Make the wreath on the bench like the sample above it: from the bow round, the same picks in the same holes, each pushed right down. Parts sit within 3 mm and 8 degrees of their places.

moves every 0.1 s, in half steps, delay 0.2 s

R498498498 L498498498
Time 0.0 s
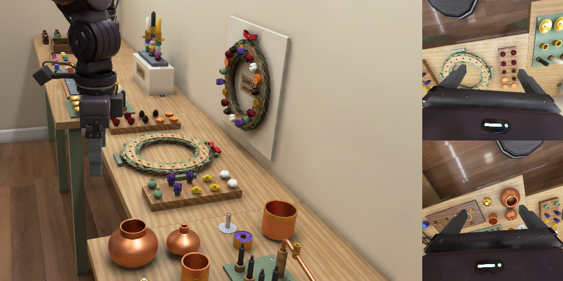C523 R460593434500600500484500599110e408490390 L423593622500600500483500599110e353494623

hold
R498498492
R499498480498500498500
R497498468496500496500
R498496456496500496500e482496489
R496496446496498496500e477496485
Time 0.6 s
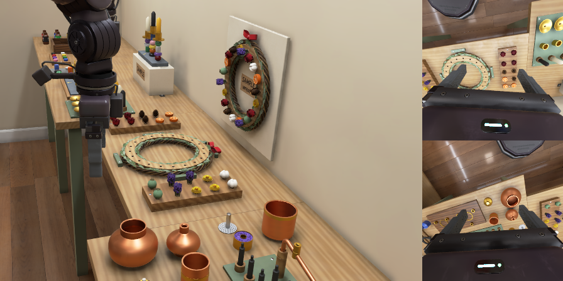C523 R460593431501600499483502599110e407491389 L423593622500600500483500599110e354494623

R495496440496498496500e473500481
R489500433494498496500e471502479
R483504429494496496500e465504476
R479508429494496496500e463512474
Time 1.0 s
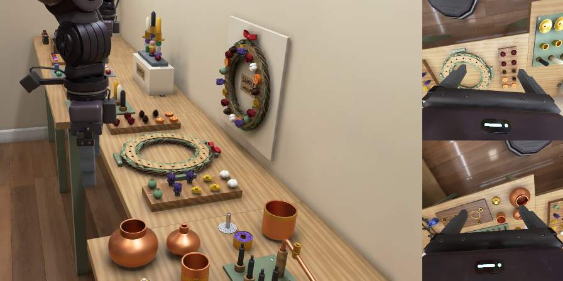C523 R459593419504600496482505598110e399491384 L423593622500600500483500599110e354494623

R473512433496494498500e461518472 L496498500
R467518438496492500500
R462526448498490502500
R458534460500486502500
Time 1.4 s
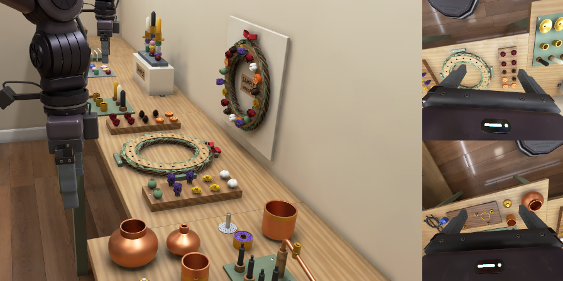C523 R455595404506600493478508597110e389495377 L423593622500600500483500599110e353494623

R457540474502482502500e467544476
R456546490502478504500e475554479
R458552504504474506500e479556481
R461554520506470506500e489566485
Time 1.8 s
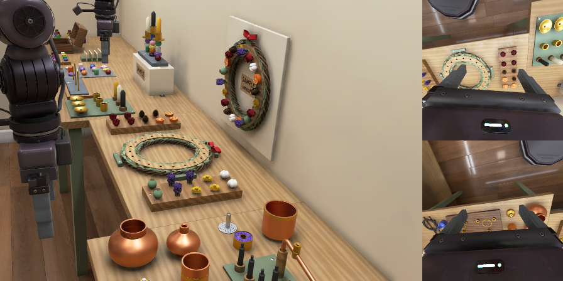C523 R446603397505600494466507594110e381504371 L423593622500600500483500599110e354494623

R464552534506468504500e494568490
R470550547506464504500e500570492
R473546557506460504500
R479542561506456504500
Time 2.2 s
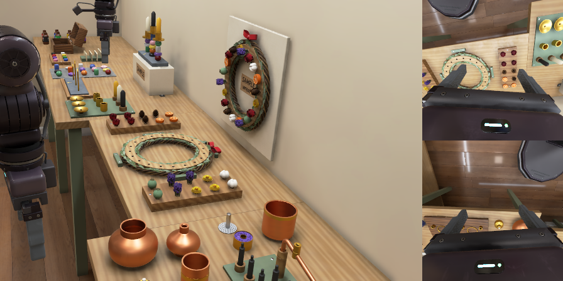C523 R438616402502600499445502583110e379517369 L423593622500600500483500599110e354494622

R481538563504454502500e524560507
R485532563504454500500e530546511
R491522564502454498500e535540516
R491518558500456500500e537536516
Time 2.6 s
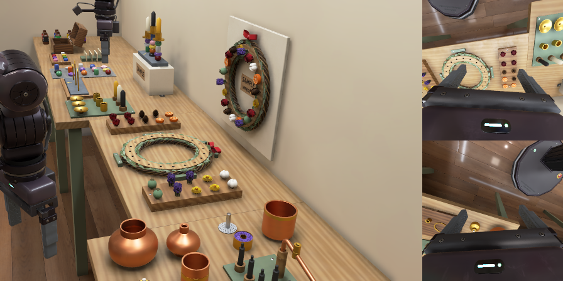C523 R434625416499600503420497560110e384529370 L423593622500600500483500599110e354494622

R492516552500458500500e535530516
R496512546500460498500e533522516
R496508538498464498500e531518515
R497504530498468498500e529512515
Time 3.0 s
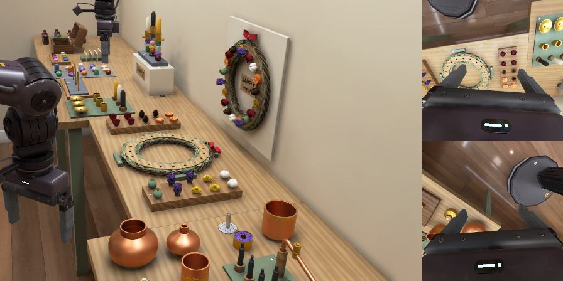C523 R433629429498600503404497529110e391535373 L423593622500600500483500599110e354494622

R497504524498472498500e525508513
R499502520498476498500e522508511
R499500514498482498500e518506511
R498500508498490498500e514500507
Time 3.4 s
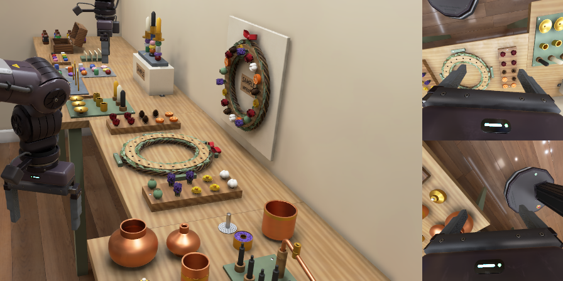C523 R433631436499600501400499505110e397537376 L423593622500600500483500599110e354494623

R498500504498496498500e508504504
R500498500500498500500e504504502
hold
hold
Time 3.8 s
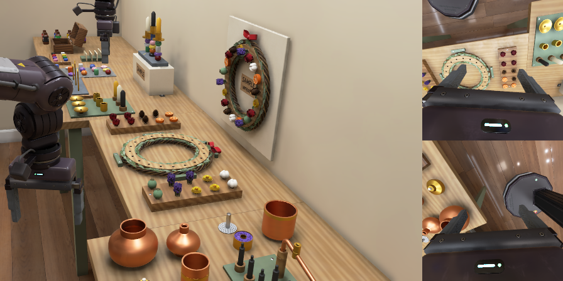C523 R433631437500600500400500498110e398538377 L423593622500600500483500599110e353494623

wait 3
R496500500
hold
R496498498
hold
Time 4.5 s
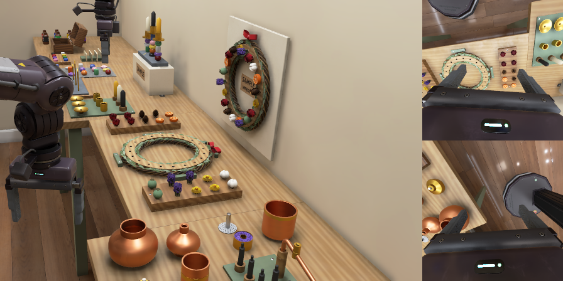C523 R433631437500600500400500498110e398538377 L423593622500600500483500599110e354494623

hold
hold
L496500500
L492500504500502500500
R498500500 L486502507502504500500
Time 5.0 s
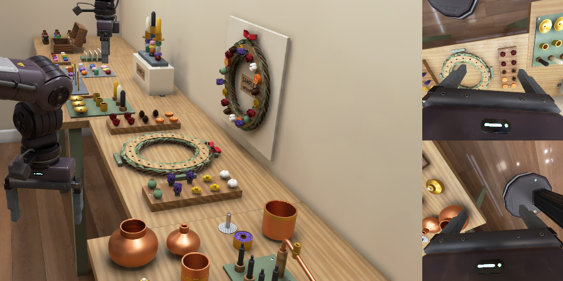C523 R433631437500600500400500498110e398537377 L422593622500600500483500599110e353495623

L477506513502508500500
L471512519502512500500
L465514520502514500500
L459520518502518500500e474510505
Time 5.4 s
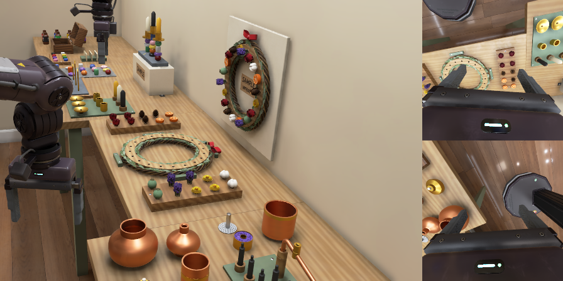C523 R433631437500600500400500498110e398537377 L419595625500600501489499599110e350497624

L457526512502522500500e470518507
L456532506500526502500e470528509
L454540498498530502500e470536509
L457544486498534502500e472542509
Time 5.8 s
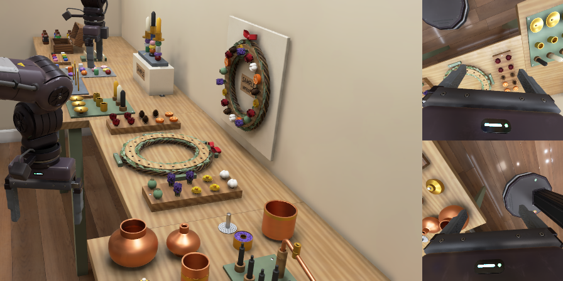C523 R432631437500600500400500498110e398537377 L410601628499600501506499600110e342501625

L461548474498540502500e480544507
L468552462496544502500e484554507
L476552451494548502500e488562507
L485550439494554502500e494564508
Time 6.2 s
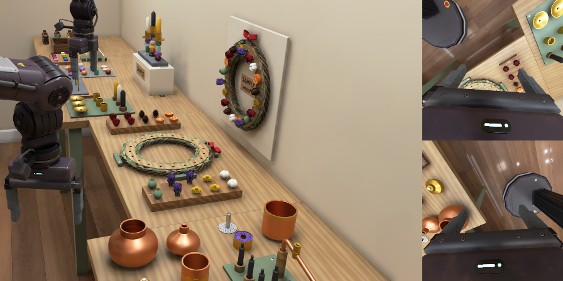C523 R432631437499600500400499498110e398537377 L402612624498600499536501593110e336511627

L491546432494558500500e506562504
L499542428494562498500e512560503
L503538426494562498500e520560501
L509530426496564498500e530554499
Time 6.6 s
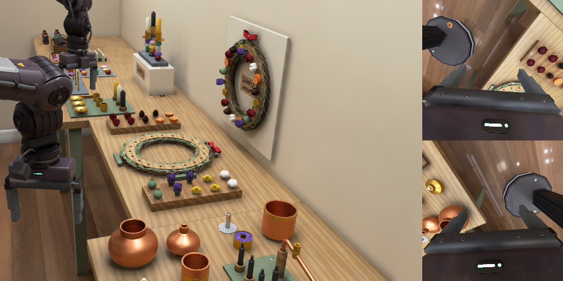C523 R433631437500600500400500498110e398538377 L400623609497600495573505568110e337523628

L513522429498564496500e538542498
L511518432500562496500e536536498
L513512441500558494500e536528496
L512508449502554496500e536522498
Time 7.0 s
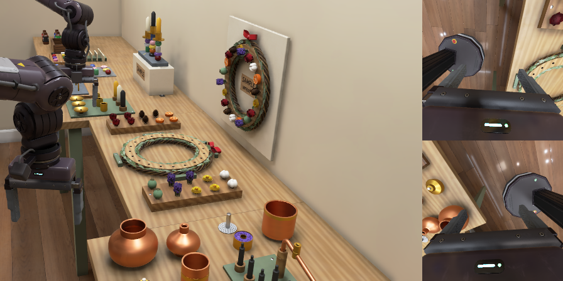C523 R433631437500600500400500498110e398537377 L403629593497600495597504525110e344533627

L510504456504548496500e536520496
L508504464504542496500e532514495
L505502472502536496500e526508495
L505500480502528498500e520504499
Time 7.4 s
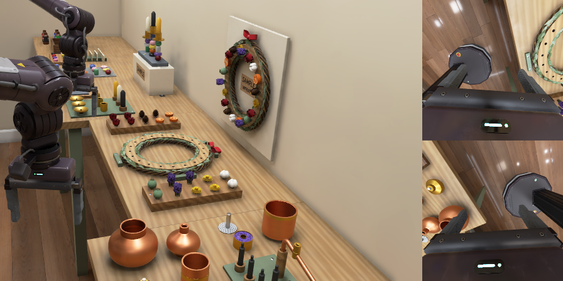C523 R433631437500600500400500498110e398537377 L406631583499600498599501487110e351537626

L503498486502518498500e518504497
L502498492502510498500
hold
hold
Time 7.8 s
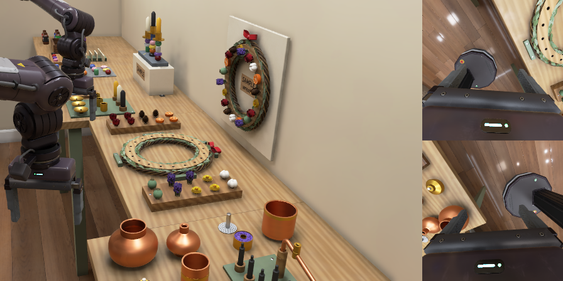C523 R433631437500600500400500498110e398538377 L407631580500600500596500472110e355538626

hold
hold
L496498500
hold
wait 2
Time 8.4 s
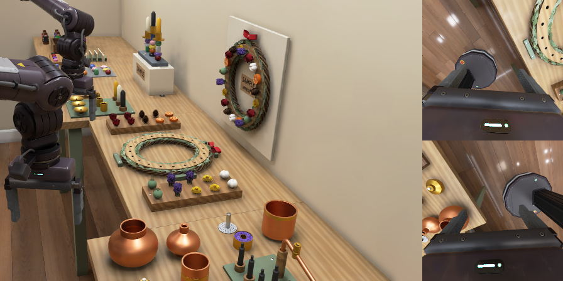C523 R433631437500600500400500498110e398538377 L407631580500600500596500472110e355537626

B501501501
B506504502
B514508505
B521512508
B528516511
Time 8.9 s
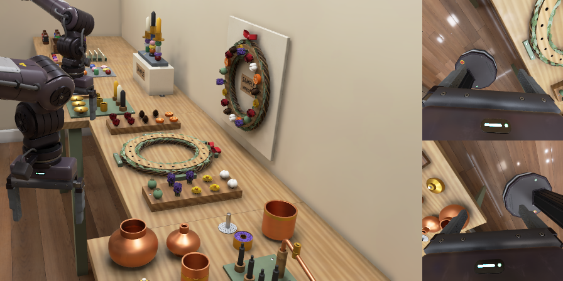C523 R435631439500600500400500497110e402538380 L408630582500600501596500472110e356537628

B534520513
B539524515
B543527517
B546529518
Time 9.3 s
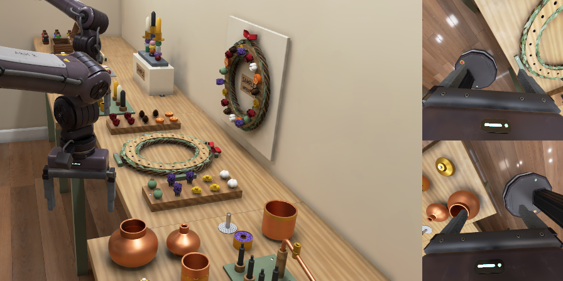C523 R451631455499600500400499493110e419538394 L418631596500600500597500476110e364538640

B549530519
B550530520
B551531520
B550531519
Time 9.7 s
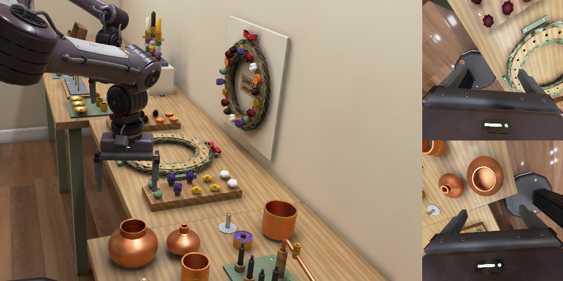C523 R472631479500600500401500487110e444538415 L431631618500600500598500482110e374537658

B548529519
B545527518
B542525517
B537522514
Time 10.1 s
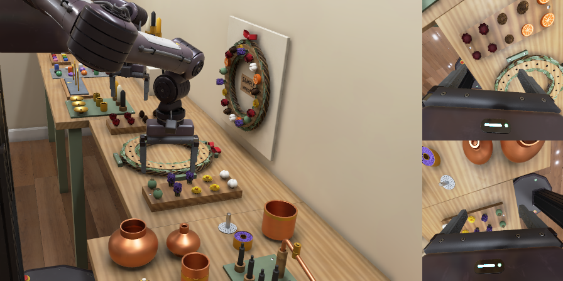C523 R491631504499600500402499481110e467537439 L442631641500600500599500488110e383537677

B532519512
B525516510
B519511508
B512507504
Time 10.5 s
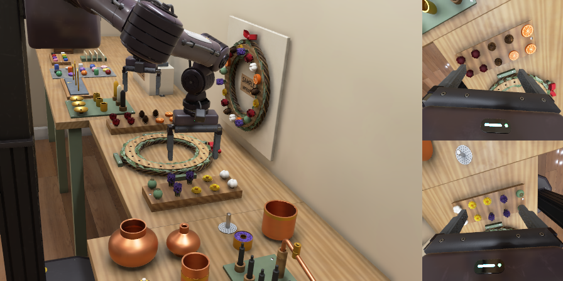C523 R504631521499600500403499477110e482537455 L449631656500600500600500492110e388537690

hold
hold
hold
hold
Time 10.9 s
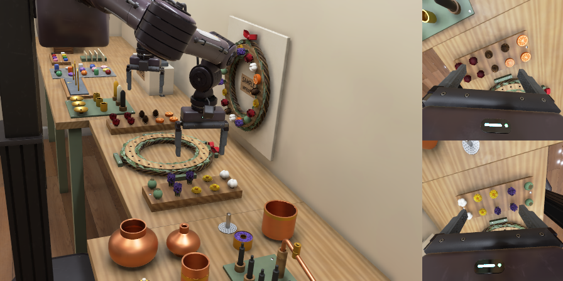C523 R506631525500600500403499477110e485537458 L451631659500600500600500493110e390537693

hold
hold
hold
hold
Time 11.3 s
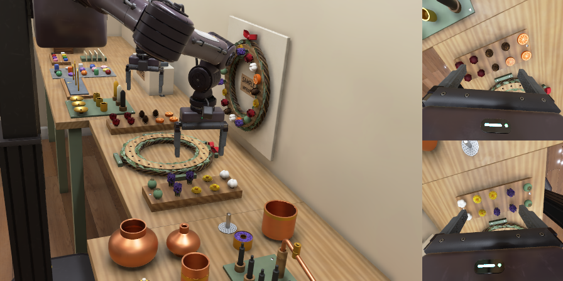C523 R506631524499600500403499477110e485538458 L451631659500600500600500493110e390537693

hold
R488510493500500500460 L484506493500500500460
R478524489500500498460 L470516491500500500460
R465540482500500498460 L449528486500500500460
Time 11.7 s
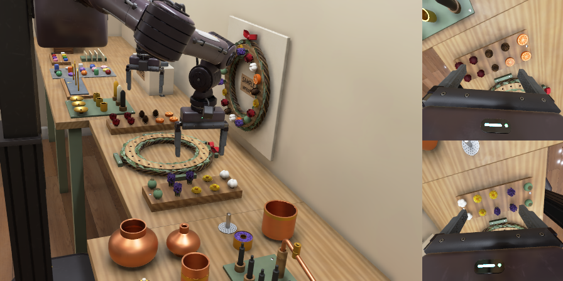C523 R505632524499600500403499477110e485538458 L450631658500600500600500493110e389537693

R453554478 L431538479500500500460
R453554478 L421544476500500500460
R459546480500500500460 L421544476500500498460
R471532487500500500460 L431538481
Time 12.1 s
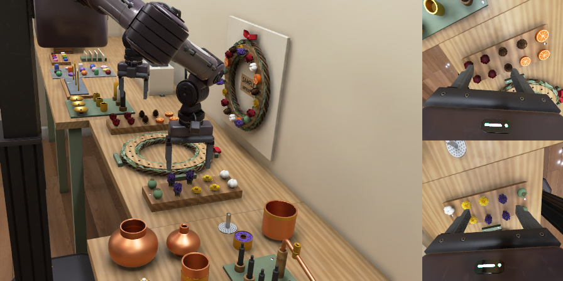C523 R497643520500600500403500477082e481539456 L436639654500600500600500493065e382535692

R482520491500500500469 L443532483
R492510496 L461522488
R498502498 L474514493
L486506497
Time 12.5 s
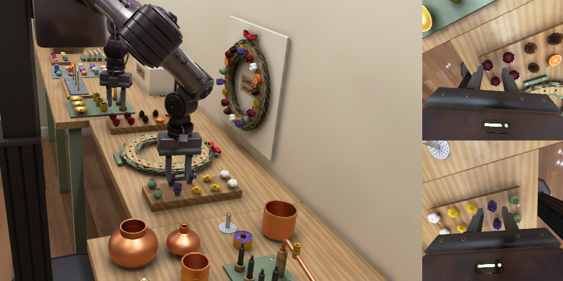C523 R492648518500600500403500477036e480540455 L423647651500600500600500493039e376533691

hold
hold
hold
R500518500
R500536500
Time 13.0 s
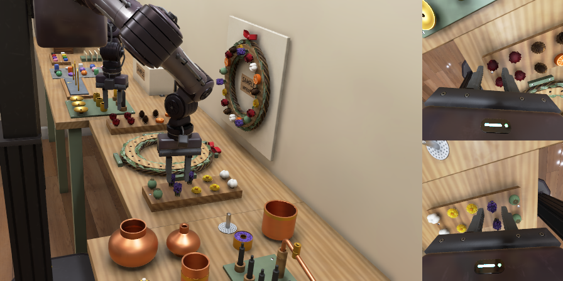C523 R492648518500600500403500477036e480540455 L422648650500600500600500493039e375532691

R500542500
R498538498
R498526498
R498514500502500500464 L498500498
